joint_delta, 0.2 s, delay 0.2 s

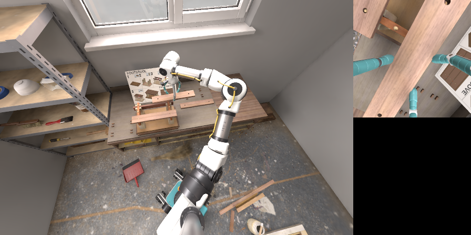R joints -13 128 23 92 124 -86 54, 548 -504 244, -1 -1 -100, 78 -63 0, 75, tips 0 -43 200, 38 23 200, -37 24 200. Torso joints 243. Base. Head -50 60. Camera 142 -62 949, 32 -38 -87, -77 -64 0

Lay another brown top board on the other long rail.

R352598619427534534555485t500511498i498493500m503493499 B500500500
